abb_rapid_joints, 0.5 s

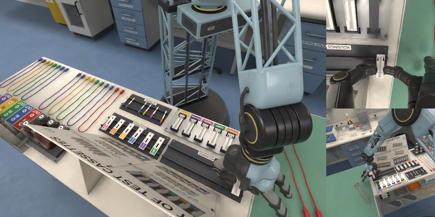R joints 36 49 15 93 -14 38 -51, 728 -298 25, 5 3 -100, 80 60 5, 13, tips 0 -20 158, 30 116 164, 0 16 160, -30 116 164. Torso joints 523. Camera 818 -538 565, -62 22 -75, 40 92 -5
MoveAbsJ [35.7,48.8,15.4,93.1,-14.4,38.3,-51.2], vmax, fine, tool0;
g_MoveTo 12.7;
Set_thumb [0.0,-20.0,157.6];
Set_index [30.3,116.0,163.9];
Set_middle [0.0,15.9,160.0];
Set_ring [-30.3,116.1,163.9];
Set_torso [523.4];

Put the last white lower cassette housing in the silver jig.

MoveAbsJ [34.5,41.3,15.5,105.5,-13.9,33.3,-48.2], vmax, fine, tool0;
g_MoveTo 9.1;
Set_thumb [0.0,-18.6,156.9];
Set_index [30.3,116.2,163.6];
Set_middle [0.0,14.2,159.3];
Set_ring [-30.3,116.4,163.6];
